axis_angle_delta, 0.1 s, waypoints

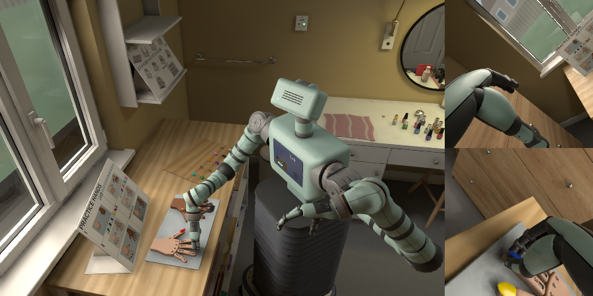R 492 -46 808, 1 2 -100, 49 87 2, 6, tips 13 29 104, 18 46 105, 3 48 105. L 355 364 1250, 38 -18 -91, -82 38 -42, 81, tips 13 10 103, 18 -89 104, 3 -90 105. Base. Camera 783 802 1930, -37 -73 -58, -88 47 -3

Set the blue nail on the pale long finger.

right position: 0.0 0.0 1.5; gripper: 0.3; thumb: -0.1 0.2 0.0; index: 0.0 0.1 0.0; middle: 0.0 -0.1 0.0
left position: 0.0 -0.1 0.1; rotation: 0.82 0.53 0.22 0.2; thumb: 0.0 0.0 0.0; index: 0.0 0.0 0.0
base: 0.0 0.0 0.0
